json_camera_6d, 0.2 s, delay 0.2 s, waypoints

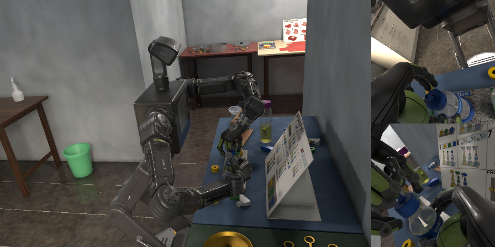R 207 179 1335, -32 -1 95, 92 -25 31, 47, tips 15 14 125, 24 75 125, 7 76 125, -10 43 56, -22 42 51. L 195 118 1314, 13 90 42, 97 -20 13, 50, tips 15 -14 124, 23 -80 125, 6 -80 125, -10 -40 66, -21 -39 60. Base. Camera 1642, -11 -90 -41
{"right": {"position": [0.207, 0.179, 1.335], "rotation": [-0.239, -0.967, -0.089, 0.917, -0.255, 0.305], "gripper": 0.047, "thumb": [0.015, 0.014, 0.125], "index": [0.024, 0.075, 0.125], "middle": [0.007, 0.076, 0.125], "ring": [-0.010, 0.043, 0.056], "little": [-0.022, 0.042, 0.051]}, "left": {"position": [0.195, 0.118, 1.314], "rotation": [-0.196, -0.393, 0.898, 0.972, -0.199, 0.125], "gripper": 0.050, "thumb": [0.015, -0.014, 0.124], "index": [0.023, -0.080, 0.125], "middle": [0.006, -0.080, 0.125], "ring": [-0.010, -0.040, 0.066], "little": [-0.021, -0.039, 0.060]}, "base": [0.000, 0.000, 0.000]}

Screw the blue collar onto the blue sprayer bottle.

{"right": {"position": [0.208, 0.179, 1.335], "rotation": [-0.240, -0.967, -0.089, 0.917, -0.256, 0.305], "gripper": 0.032, "thumb": [0.016, 0.039, 0.120], "index": [0.023, 0.063, 0.122], "middle": [0.006, 0.065, 0.122], "ring": [-0.010, 0.044, 0.055], "little": [-0.021, 0.041, 0.051]}, "left": {"position": [0.195, 0.118, 1.314], "rotation": [-0.837, -0.124, 0.533, 0.532, -0.411, 0.740], "gripper": 0.050, "thumb": [0.015, -0.014, 0.124], "index": [0.024, -0.079, 0.125], "middle": [0.006, -0.080, 0.125], "ring": [-0.010, -0.040, 0.065], "little": [-0.021, -0.039, 0.060]}, "base": [0.000, 0.000, 0.000]}
